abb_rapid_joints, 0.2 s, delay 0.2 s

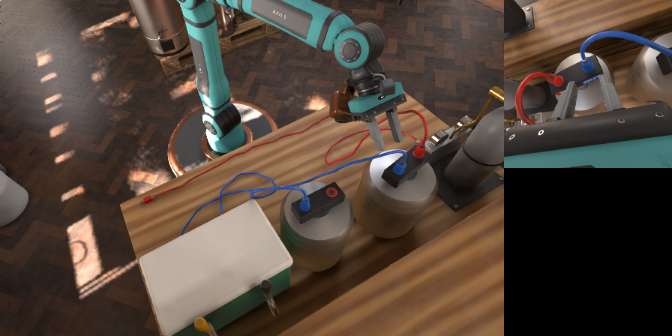R joints -17 -2 96 -18 46 -148, 768 166 307, 67 -2 -74, -9 -99 -5, 37. Camera 1039 -292 893, -53 22 -82, 50 86 -10
MoveAbsJ [-17.1,-1.5,96.3,-17.9,45.7,-148.4], vmax, fine, tool0;
g_MoveTo 36.5;

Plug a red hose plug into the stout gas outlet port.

MoveAbsJ [-17.4,-7.3,99.6,-5.3,53.3,-140.1], vmax, fine, tool0;
